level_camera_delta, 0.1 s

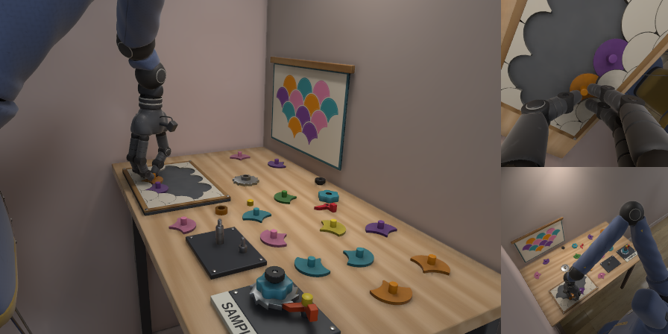R -271 359 1026, -7 100 1, -54 -3 -84, 7, tips 0 -16 176, 15 14 178, -15 12 178. Base. Camera 395, 1 32 95, 100 -2 0

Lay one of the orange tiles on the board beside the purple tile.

R498501499500499500495t500503499i500497499m500498499
